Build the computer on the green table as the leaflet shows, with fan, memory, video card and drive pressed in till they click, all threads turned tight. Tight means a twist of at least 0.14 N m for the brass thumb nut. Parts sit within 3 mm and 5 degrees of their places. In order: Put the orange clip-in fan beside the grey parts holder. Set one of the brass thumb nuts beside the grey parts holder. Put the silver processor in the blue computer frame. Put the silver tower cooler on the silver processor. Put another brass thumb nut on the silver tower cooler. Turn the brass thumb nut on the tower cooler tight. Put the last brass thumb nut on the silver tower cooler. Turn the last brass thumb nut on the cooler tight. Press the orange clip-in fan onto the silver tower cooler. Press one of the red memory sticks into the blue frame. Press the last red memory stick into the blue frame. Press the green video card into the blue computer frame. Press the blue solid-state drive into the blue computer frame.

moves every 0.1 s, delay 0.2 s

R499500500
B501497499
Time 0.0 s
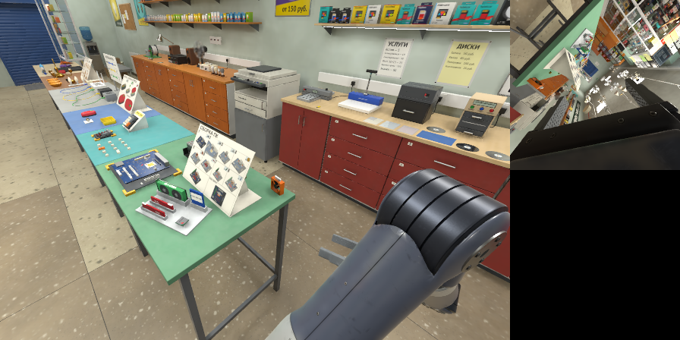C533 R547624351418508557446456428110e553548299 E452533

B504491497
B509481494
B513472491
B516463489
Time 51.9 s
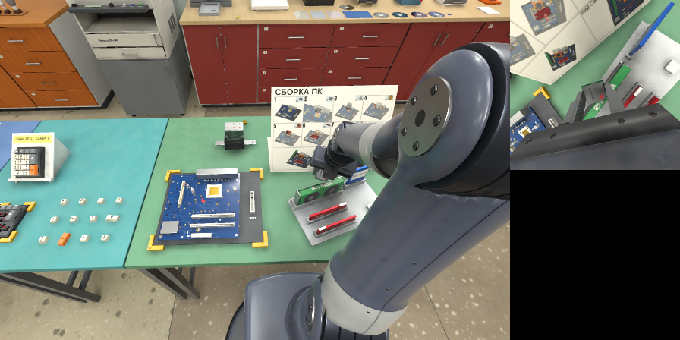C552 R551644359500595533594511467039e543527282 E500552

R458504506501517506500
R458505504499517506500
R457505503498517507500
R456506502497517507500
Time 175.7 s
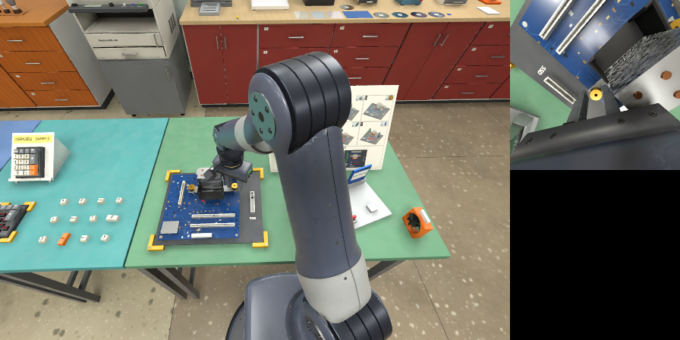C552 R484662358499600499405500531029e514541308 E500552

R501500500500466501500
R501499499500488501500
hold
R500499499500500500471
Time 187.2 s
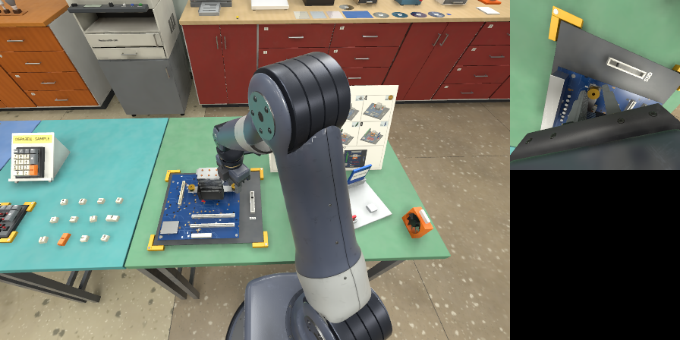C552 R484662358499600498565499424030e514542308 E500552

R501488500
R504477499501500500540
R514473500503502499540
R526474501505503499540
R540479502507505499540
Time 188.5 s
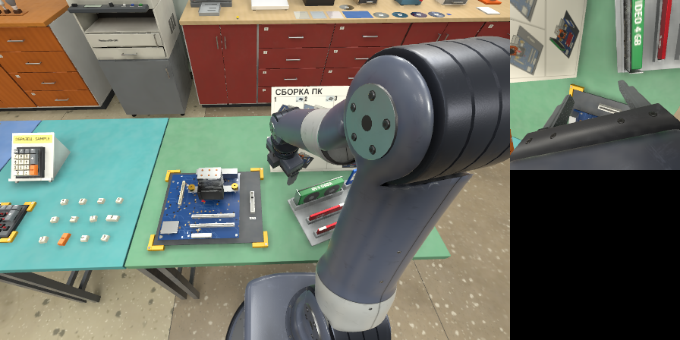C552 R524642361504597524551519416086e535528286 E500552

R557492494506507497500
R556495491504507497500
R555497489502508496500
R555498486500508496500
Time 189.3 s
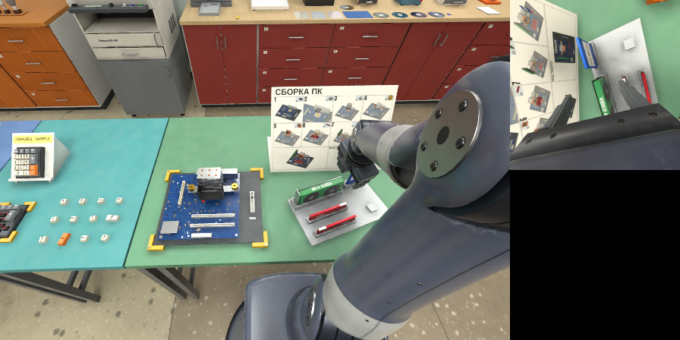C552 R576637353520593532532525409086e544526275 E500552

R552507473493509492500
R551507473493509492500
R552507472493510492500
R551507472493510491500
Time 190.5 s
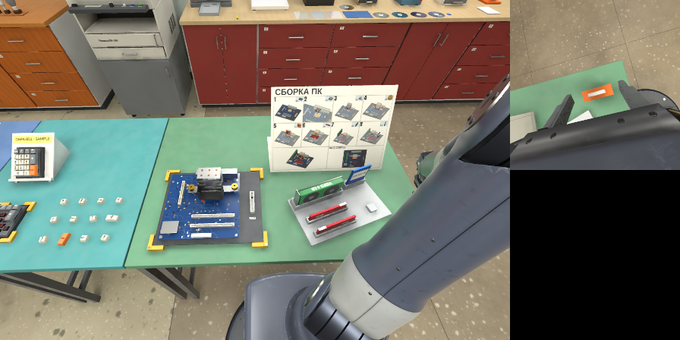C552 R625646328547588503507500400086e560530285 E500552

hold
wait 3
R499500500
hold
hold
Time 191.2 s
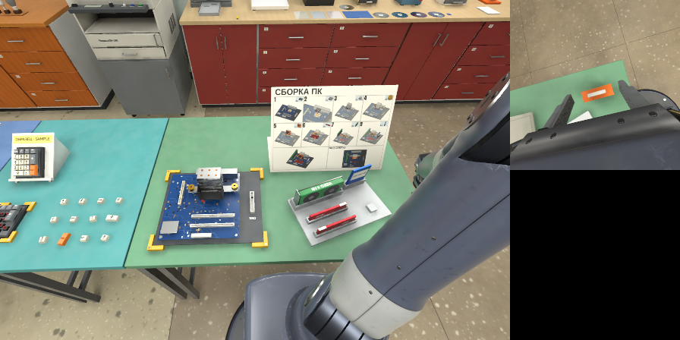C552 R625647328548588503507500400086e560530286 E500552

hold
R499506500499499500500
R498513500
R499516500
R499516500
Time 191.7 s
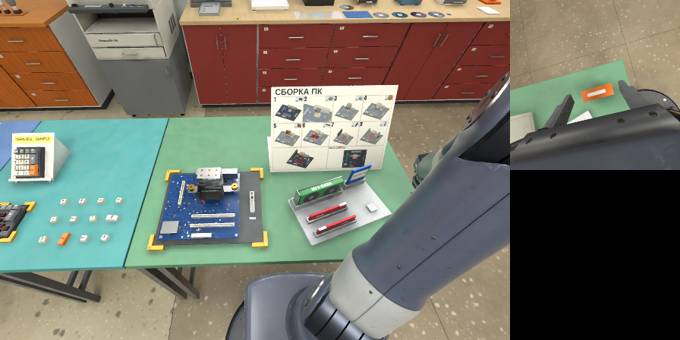C552 R624648328548588503507500400086e561531286 E500552

R500516500
R500515500
R500514499
R500513499
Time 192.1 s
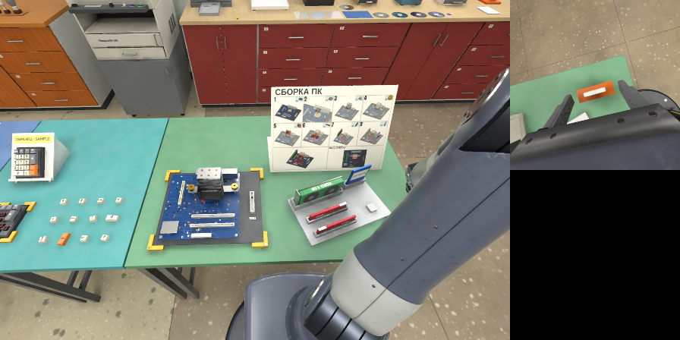C552 R624656328547588503508499400086e566534292 E500552

R500508500
hold
hold
R499499499500500500460
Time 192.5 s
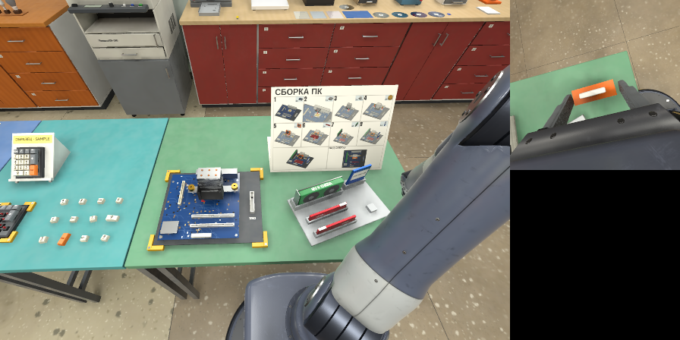C552 R624661328547588503508499400086e568536295 E500552

R500499499500500500460
R500500500500500500460
R500500500500500500460
R500500500500500500490
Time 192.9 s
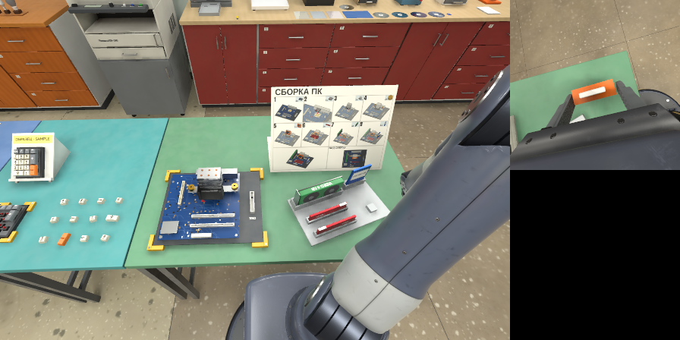C552 R624660328547588503508499400074e568536294 E500552

R500500500500500500490
R500500500500500500490
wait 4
R500491499
R499482500
R498476500500499501500
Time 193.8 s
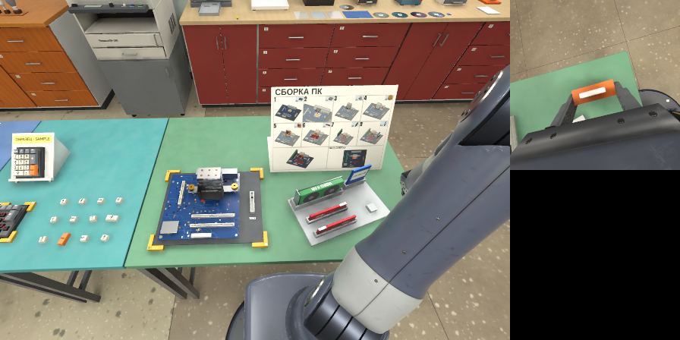C552 R624660328547588503508499400069e567535293 E500552

R495476502500498501500
R488477505500497502500
R480478510500494503500
R468481516501490505500
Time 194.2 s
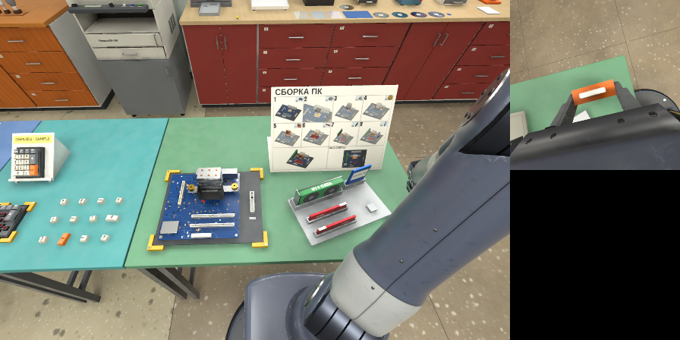C552 R623651329547588504509499400069e562532288 E500552

R456483521502487507500
R451484524503485507500
R451485524503485507500
R452485524504485506500
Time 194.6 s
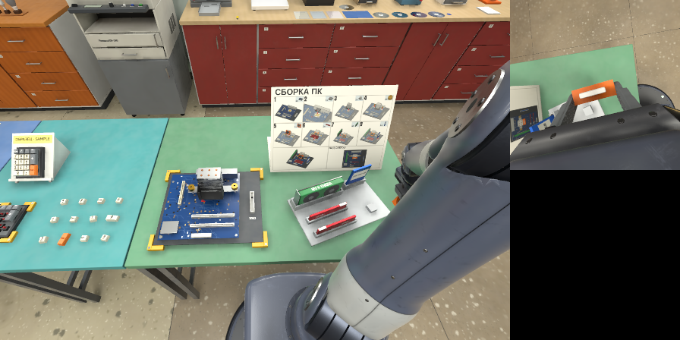C552 R609643335540591511523501403069e552528281 E500552

R451484524504484506500
R451484523504484506500
R450484523505485505500
R449485520505485504500
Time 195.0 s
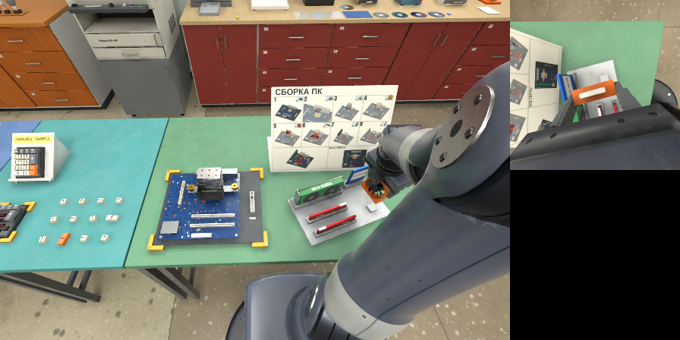C552 R585635347526593525547510412069e543525272 E500552

R448486517504484503500
R447488515504484502500
R448489513504485501500
R447490510504485500500
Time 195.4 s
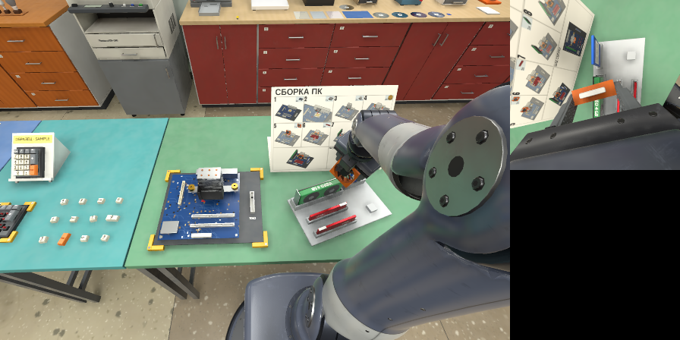C552 R562628355515592535565518426069e540525266 E500552

R445491507503484500500
R445493503503485499500
R446494501503486498500
R446496498502486497500
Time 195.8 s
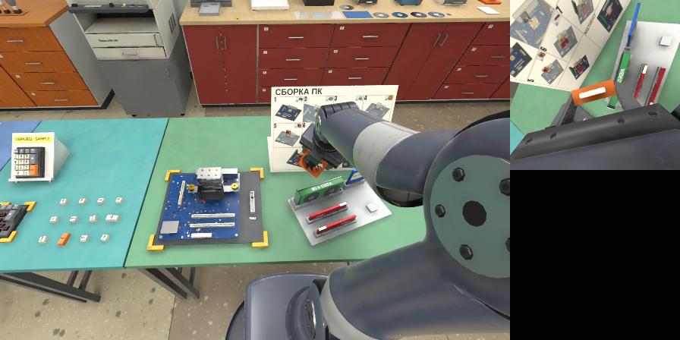C552 R538624359507590542581520445069e539525263 E500552

R446498496501486497500
R447499493501486496500
R447500490501486495500
R447501489500487495500
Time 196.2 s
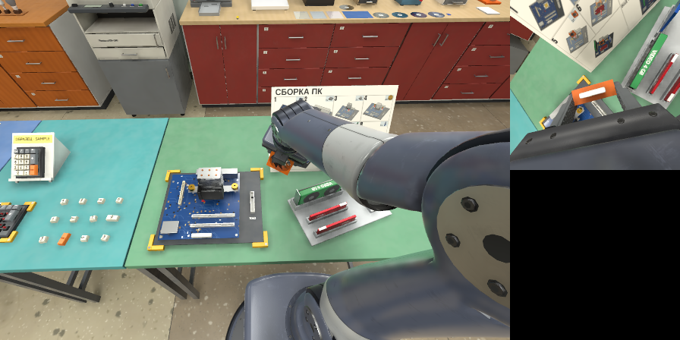C552 R518623358502589546590518461069e539525264 E500552

R447501489500487495500
R447501489500487495500
R447501488500487495500
R448502489500487495500
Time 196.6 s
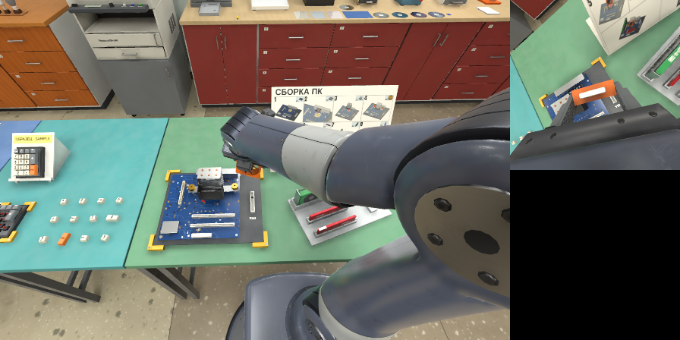C552 R494623353500589547598510480069e536525268 E500552

R452504490500488496500
R466514492500491497500
R481524496500495498500
R493525499500498500500
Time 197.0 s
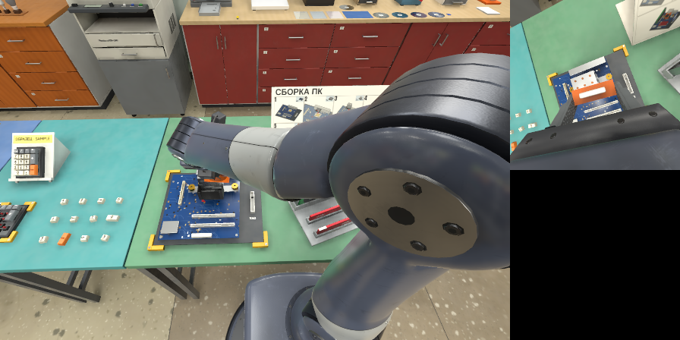C552 R471624348499589546600502499069e527526274 E500552

R499519500
R502509499
R502502500
hold
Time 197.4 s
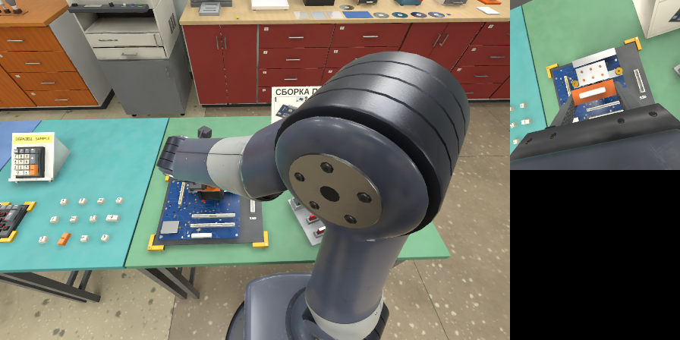C552 R466634347498589546600500504069e520529279 E500552

hold
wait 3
R502499500
hold
hold
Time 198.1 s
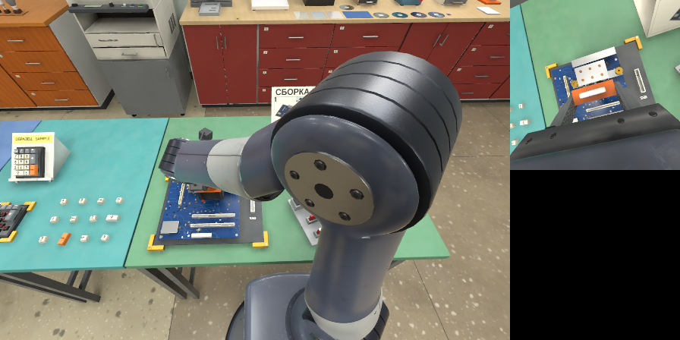C552 R466634347498589546600500504069e519529279 E500552

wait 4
R500503504501500499500
R499506508502500499500
R499505506
R501503502
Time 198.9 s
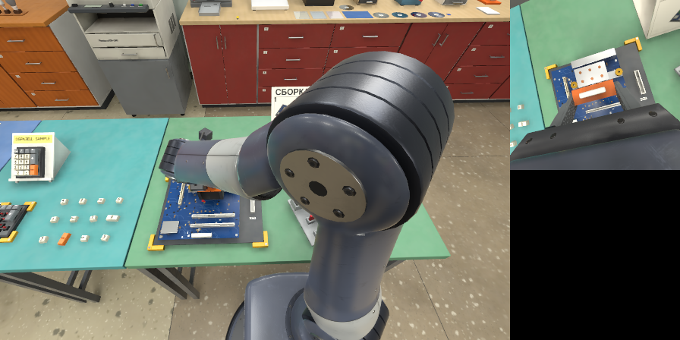C552 R466636349499588547600499504069e518529280 E500552

R501503499
R501503499
R501504500
R501504500
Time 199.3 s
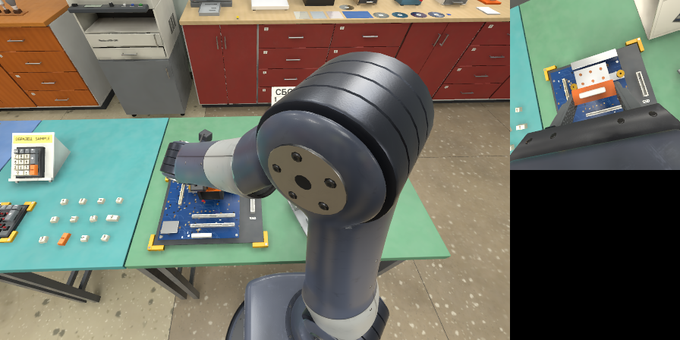C552 R466637349499588548600499504069e517530281 E500552

R501504500
R501504500
R501503500
hold
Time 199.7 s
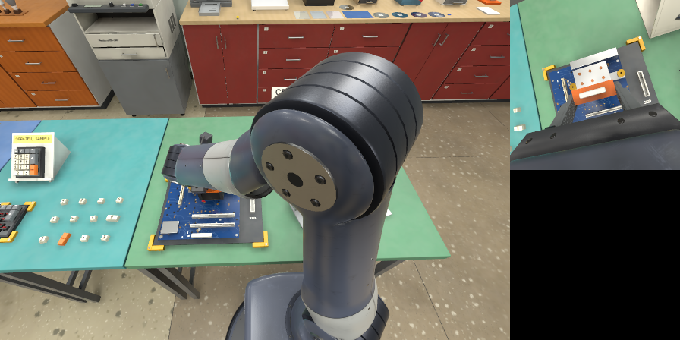C552 R466639349499588548600499504069e516530282 E500552

hold
hold
R501504499
R501509499
R501511500
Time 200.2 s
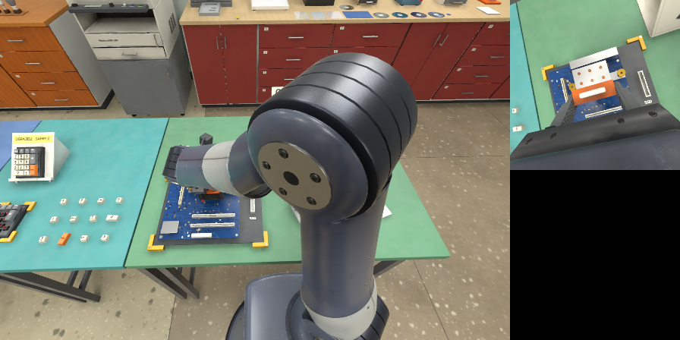C552 R466641349499588548600499504069e515531283 E500552

R501510500
R501509500
R501508500
R501507500
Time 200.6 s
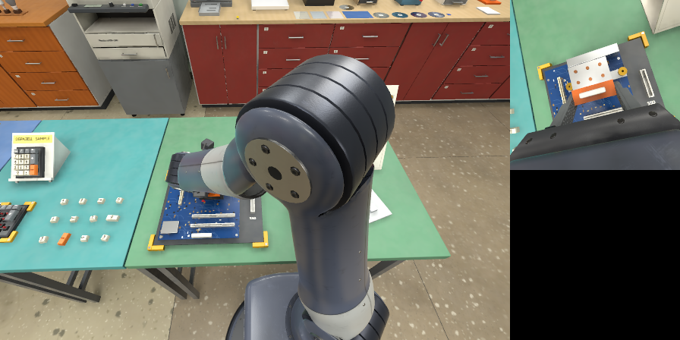C552 R466646349499588548600499504069e512532285 E500552

R501506500
R501507500
R501509500
R501510500
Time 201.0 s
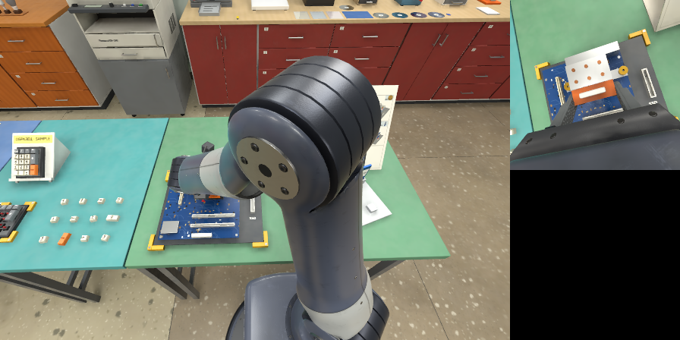C552 R466647350499588548600499504069e511533286 E500552

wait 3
R501506501
R501503501
R501499500
R501497500
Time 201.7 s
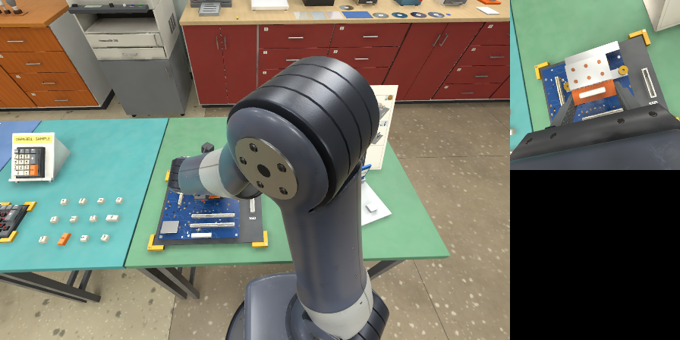C552 R466647349499588548600499504069e511533286 E500552

R501496500
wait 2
R501498500
R501500500500500501511
hold
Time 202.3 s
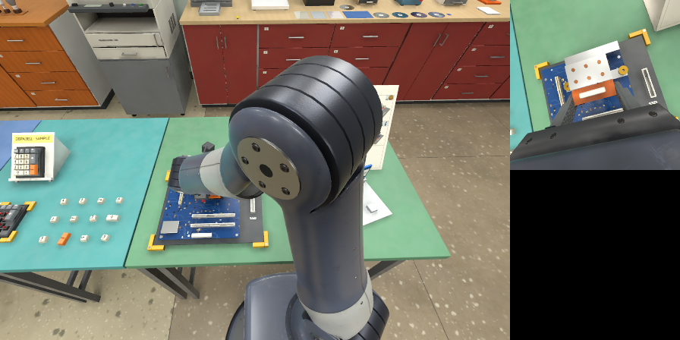C552 R466647349499588548600499504069e511533286 E500552

hold
hold
hold
hold
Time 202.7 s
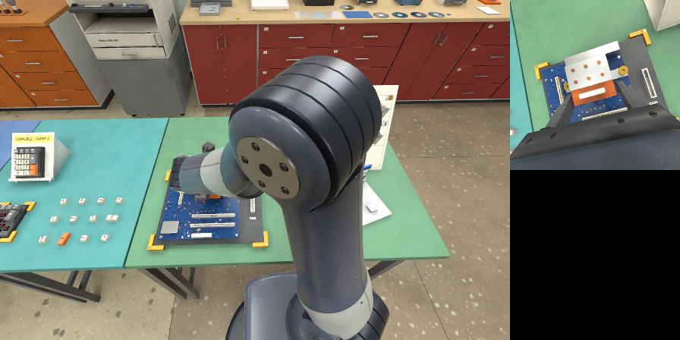C552 R466647349498588548600500504080e511533286 E500552

R501489499
R502477499
R509471498500502502500
R519474496499505504500
R532485493498510507500
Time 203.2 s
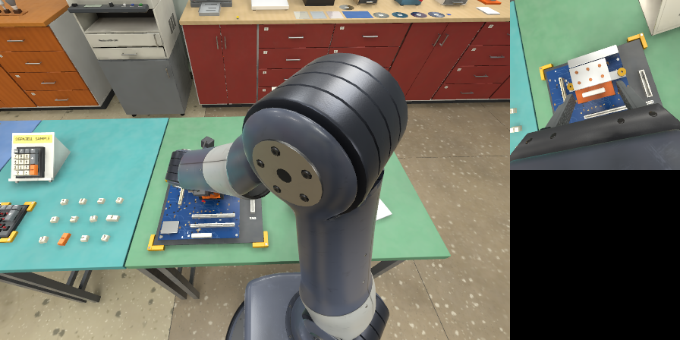C552 R466641349498588548600500504080e514531283 E500552

R542496491497513510460
R547502490497514511460
R548503489497515511460
R548504489496515511460
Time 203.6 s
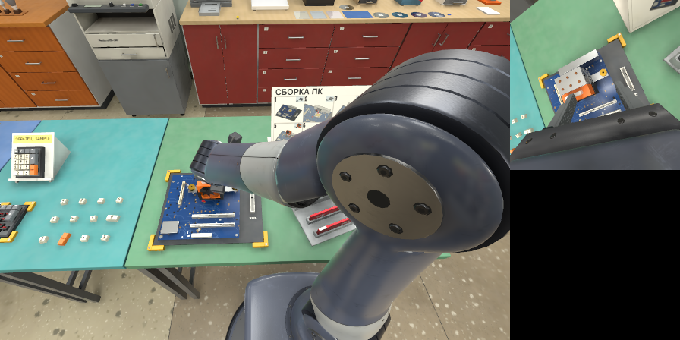C552 R481636346494589545598512488070e526527276 E500552

R547505489495515510463
R547506489494515509500
R547507489493515508500
R548509489492515506500
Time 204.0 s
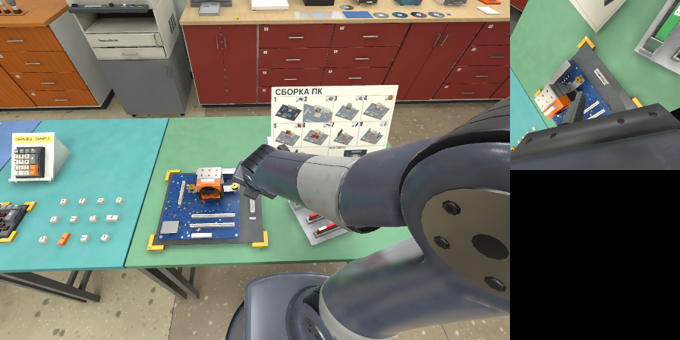C552 R505638341489591540588528461035e539525264 E500552

R547510488491515505500
R546511488490516504500
R545512489490516502500
R545514489489515500500
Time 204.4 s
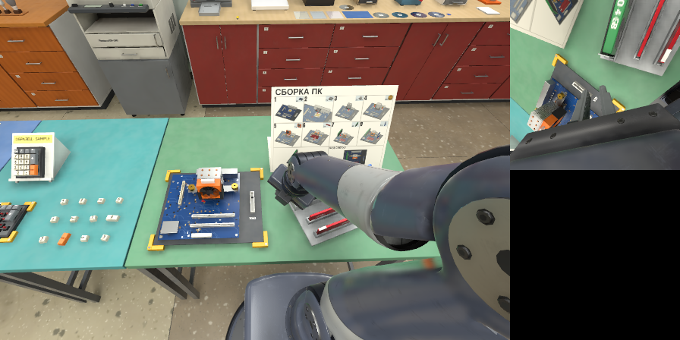C552 R523642337489594532576529441020e540525261 E500552

R544514489488515499500
R544514489488515499500
R543514489488515498500
R543514489488515497500
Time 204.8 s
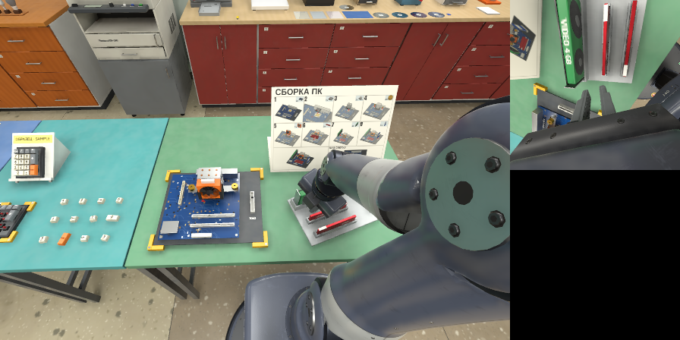C552 R544648331494598517557517419020e540525268 E500552

R541513490489514497500
R532512492492511497500
R522511495494507497500
R511510498497503498500
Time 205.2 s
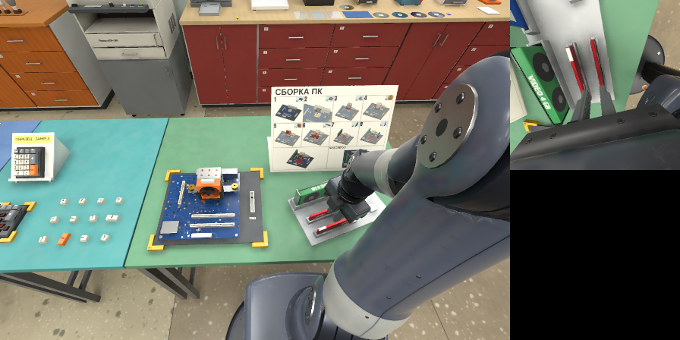C552 R559653327498600504540504409020e544526277 E500552

R504509499
R501505499
R500502500
hold
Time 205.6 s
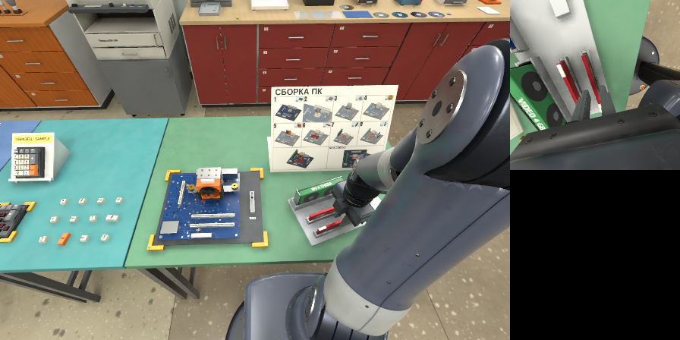C552 R564658326500600500536500407020e547528283 E500552

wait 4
R500500500
hold
hold
R500509499
R500517499
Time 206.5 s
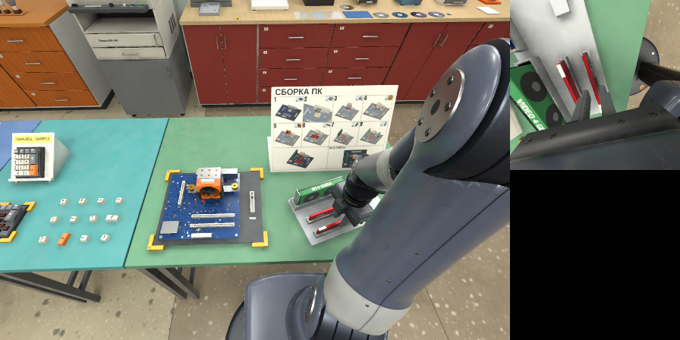C552 R563658327500600500536500407020e547528284 E500552

R501519500
R501516500
R500509500
hold
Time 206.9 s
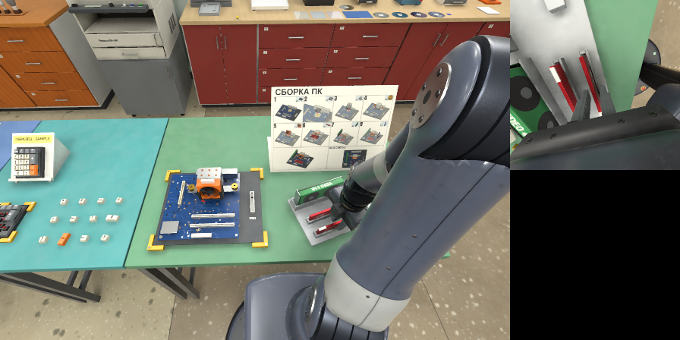C552 R564665326500600500536500407020e550530290 E500552

R500500500
R500500500500500499480
hold
hold
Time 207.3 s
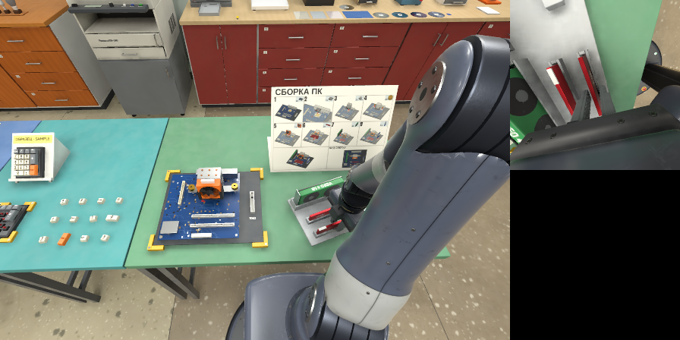C552 R563666327500600500536500407020e551531293 E500552

hold
hold
hold
R500491499
R500482499
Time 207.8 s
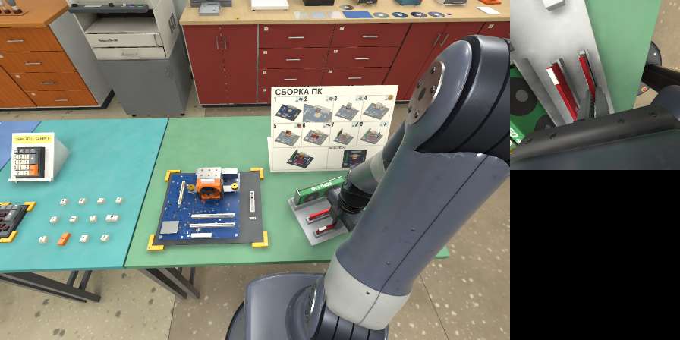C552 R563666327501600500536500407006e551531293 E500552

R497478500
R492479501500501501500
R480482502500502501500
R467485502500503500500
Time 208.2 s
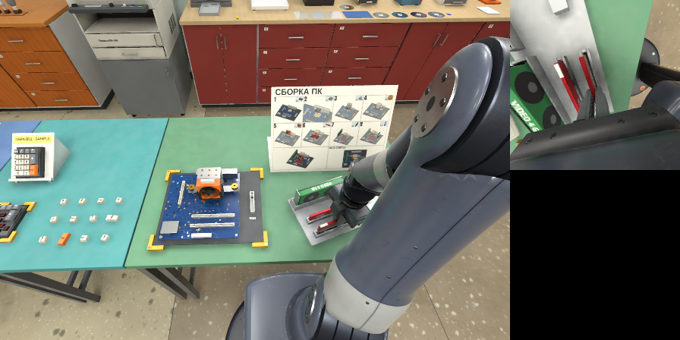C552 R562659327501600500536500407006e548528286 E500552

R457488503500504500500
R452490504500505501500
R449492505500505501500
R449492505500505501500
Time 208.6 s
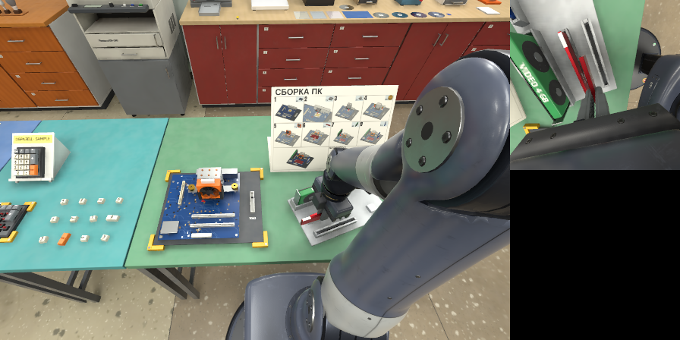C552 R547653328501600500531500405006e542526278 E500552

R449494504500505501500
R448496504500505501500
R448498505500505501500
R448500505500506501500
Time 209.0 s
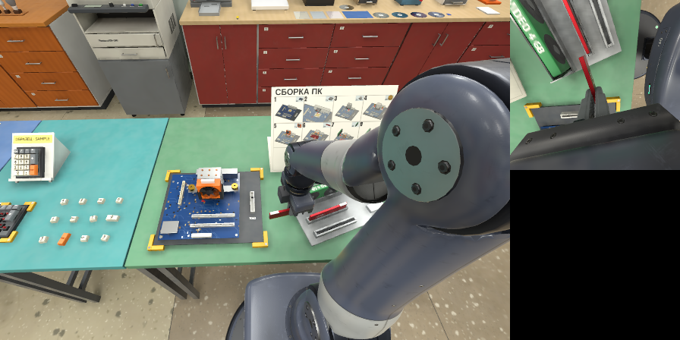C552 R524650330501600500524500403006e537526276 E500552

R448503504500506501500
R448504504500505501500
R449506504500505501500
R449508505500505501500
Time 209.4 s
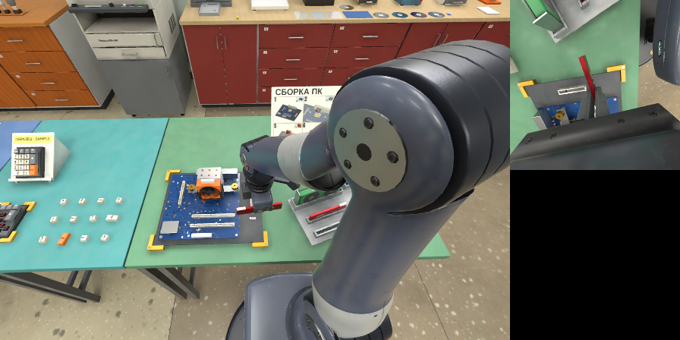C552 R499650332501600500515500401006e527528283 E500552

R449509505500505501500
R450508504500505501500
R459508504500504501500
R470508503500503501500
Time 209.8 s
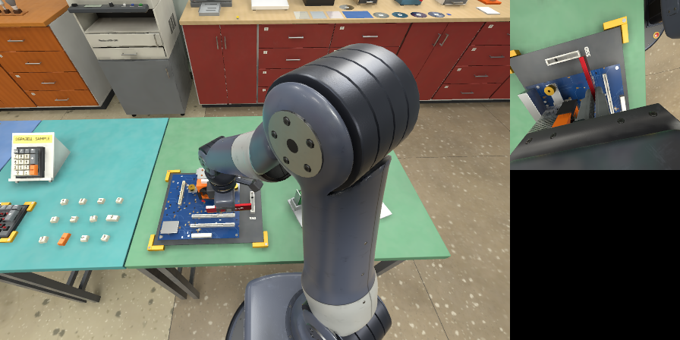C552 R479653333501600500508500400006e518532289 E500552

R484510501
R496511500
R500507500
hold
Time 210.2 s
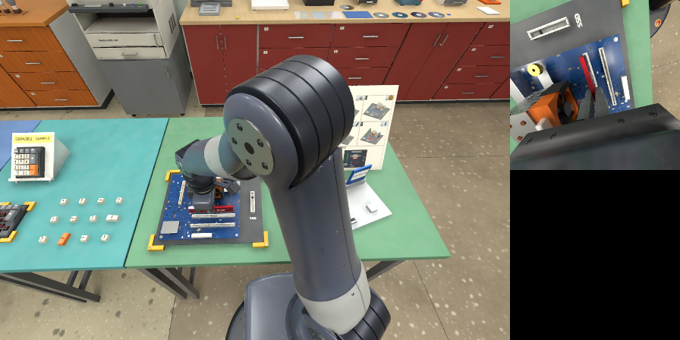C552 R468657334501600500504500400006e509536293 E500552

hold
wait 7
R502499500
hold
hold
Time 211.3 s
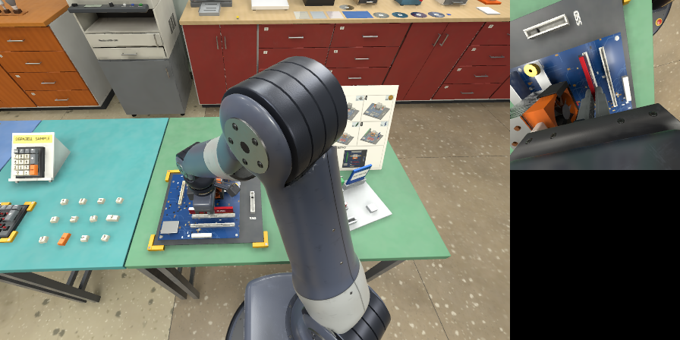C552 R468659334500600500504500400006e508537294 E500552

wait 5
R501504499
R502509498500500499500
R502508499
R501504499
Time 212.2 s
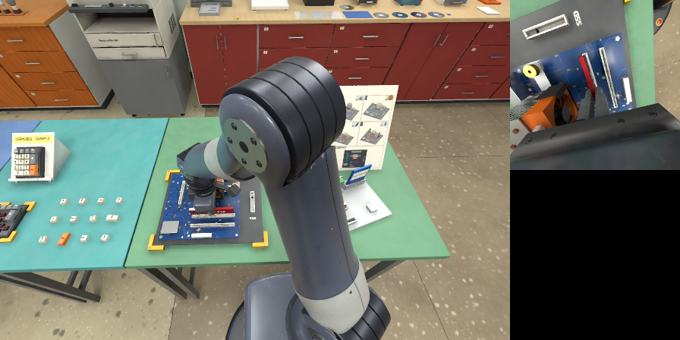C552 R468661334501600500504500400006e507537295 E500552

R501503499500500500500
R501504499
R501505499
R501507499
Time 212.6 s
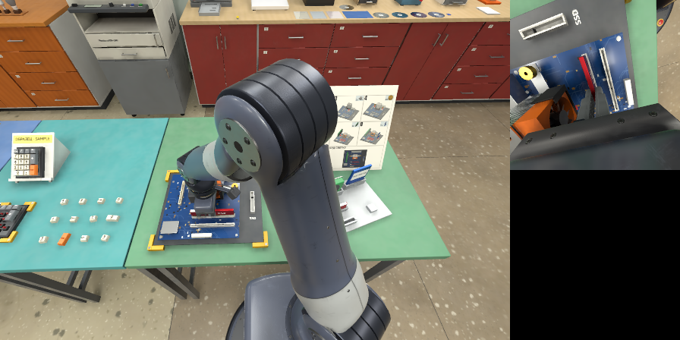C552 R468662334501600500504500400006e506538296 E500552

R501507499
hold
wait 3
R501507499
R501509499
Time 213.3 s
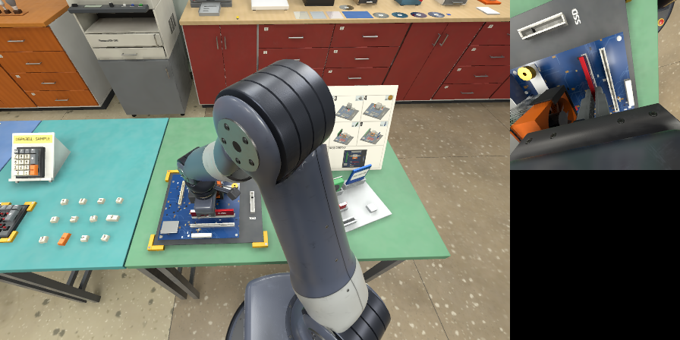C552 R468662335501600501504500400006e506538296 E500552

R501511499
hold
R501509499
hold
